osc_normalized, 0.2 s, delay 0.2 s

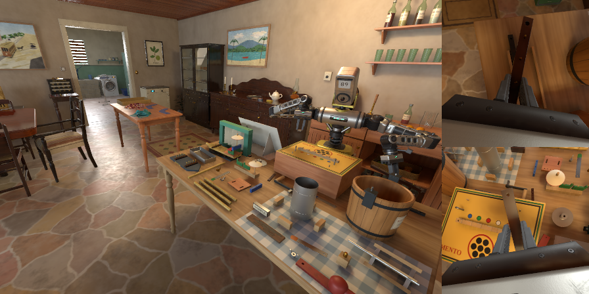R 422 -182 318, 53 11 -84, 21 -98 0, 23. L 417 378 153, 27 38 -88, 81 -59 0, 21. Base. Camera 1821 175 729, -74 -55 -39, -60 80 2

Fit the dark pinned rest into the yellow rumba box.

[0.000, 0.000, 0.000, 0.000, 0.000, 0.000, 1.00, 0.044, -0.144, 0.181, 0.001, 0.000, -0.236, 0.99, 0.000, 0.000, 0.000]
